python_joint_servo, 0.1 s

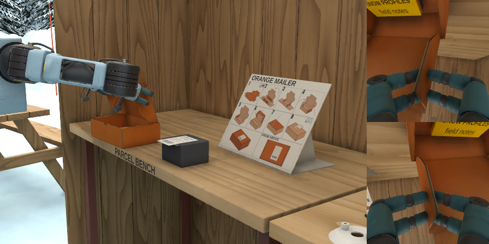R joints 76 58 -89 127 16 -61 -1, 560 -140 1034, 88 17 -44, -11 98 16, 0, tips 19 -6 107, 19 8 109, -19 8 109, -19 -6 107. L joints 93 49 -105 118 22 -44 0, 583 79 1034, 81 -36 -45, 33 93 -15, 0, tips 19 6 107, 19 -9 109, -19 -9 109, -19 5 106. Torso joints 707. Base. Camera -465 -1451 1289, 67 72 -20, 73 -68 0
right.servo_j([1.333, 1.007, -1.547, 2.222, 0.283, -1.062, -0.020])
right.gripper.move(0.000)
right.move_thumb(0.019, -0.006, 0.107)
right.move_index(0.019, 0.008, 0.109)
right.move_middle(-0.019, 0.008, 0.109)
right.move_ring(-0.019, -0.006, 0.107)
left.servo_j([1.630, 0.855, -1.836, 2.053, 0.389, -0.775, -0.006])
left.gripper.move(0.000)
left.move_thumb(0.019, 0.006, 0.107)
left.move_index(0.019, -0.009, 0.109)
left.move_middle(-0.019, -0.009, 0.109)
left.move_ring(-0.019, 0.005, 0.106)
torso.move(0.707)
base.move(0.000, 0.000, 0.000)

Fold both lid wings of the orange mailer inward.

right.servo_j([1.139, 0.919, -1.656, 2.269, -0.271, -1.328, 0.157])
right.move_thumb(0.019, -0.002, 0.105)
right.move_index(0.019, -0.001, 0.102)
right.move_middle(-0.019, -0.002, 0.099)
right.move_ring(-0.019, -0.002, 0.106)
left.servo_j([1.358, 0.831, -1.835, 2.142, -0.232, -1.075, 0.242])
left.move_thumb(0.019, 0.001, 0.104)
left.move_index(0.019, -0.001, 0.103)
left.move_middle(-0.019, 0.001, 0.102)
left.move_ring(-0.019, 0.000, 0.103)
